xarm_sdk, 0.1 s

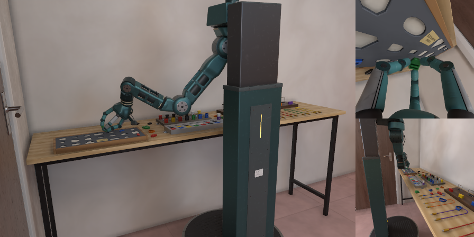R 308 538 69, 28 67 -68, -23 74 63, 25, tips 0 -20 152, 19 11 152, -18 10 152. Base. Camera -1042 831 426, 87 -44 -24, -46 -89 -3
arm.set_servo_cartesian([308.3, 537.7, 69.1, 137.3, 21.2, 178.7])
arm.set_gripper_position(146)
arm.move_thumb(0.0, -20.1, 152.3)
arm.move_index(19.4, 11.2, 152.3)
arm.move_middle(-17.8, 10.3, 152.5)
base.move(0.0, 0.0, 0.0)

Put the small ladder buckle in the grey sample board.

arm.set_servo_cartesian([309.4, 532.2, 68.5, 128.9, 8.5, 163.4])
arm.set_gripper_position(126)
arm.move_thumb(0.0, -18.3, 151.9)
arm.move_index(17.4, 10.2, 151.6)
arm.move_middle(-16.2, 9.5, 151.8)
base.move(0.1, 0.0, 0.0)
